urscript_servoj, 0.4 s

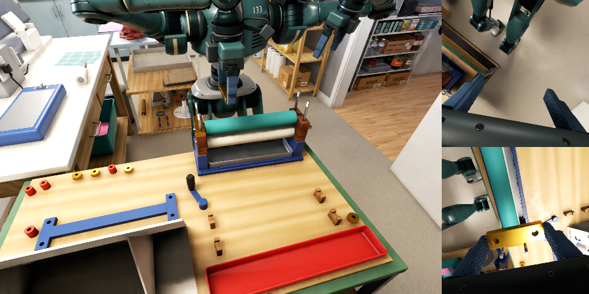R joints 118 35 -98 101 -66 93 -22, 424 -123 272, 0 0 -100, 100 -3 0, 84. L joints 115 75 -83 131 131 -108 92, 248 263 276, -23 -11 -97, -45 89 0, 94. Torso joints 406. Base. Camera 934 -265 548, -73 18 -66, 25 97 -1
servoj([2.0616, 0.6046, -1.7145, 1.7708, -1.1454, 1.6301, -0.3879]) # right
rq_move(61) # right
servoj([2.0026, 1.3056, -1.4567, 2.2797, 2.2900, -1.8905, 1.6075]) # left
rq_move(36) # left
set_torso([0.406])
set_base([0.000, 0.000, 0.0000])

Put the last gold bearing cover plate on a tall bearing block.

servoj([2.0299, 0.2512, -1.6924, 1.6017, -1.1336, 1.5518, -0.2086]) # right
rq_move(84) # right
servoj([2.0037, 1.3061, -1.4555, 2.2782, 2.2915, -1.8914, 1.6071]) # left
set_base([0.000, 0.000, 0.0001])
